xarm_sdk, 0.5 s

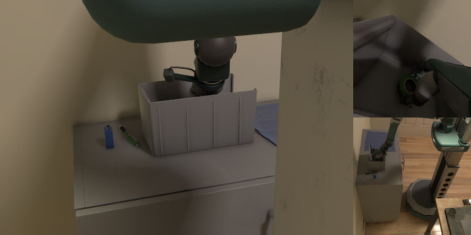R 612 -31 22, -3 12 -99, 97 -24 -6, 55, tips 14 11 124, 21 81 125, 4 81 125. Camera -214 204 382, 91 -21 -36, -24 -97 -5
arm.set_servo_cartesian([611.9, -30.6, 22.4, -176.6, -6.1, 75.4])
arm.set_gripper_position(485)
arm.move_thumb(13.7, 11.0, 124.3)
arm.move_index(20.8, 80.7, 125.2)
arm.move_middle(3.8, 80.9, 125.4)

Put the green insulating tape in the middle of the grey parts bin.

arm.set_servo_cartesian([612.0, -30.6, 28.5, -176.5, -6.2, 75.5])
arm.set_gripper_position(585)
arm.move_thumb(14.3, 4.4, 124.4)
arm.move_index(20.9, 87.4, 125.3)
arm.move_middle(3.7, 87.9, 125.6)
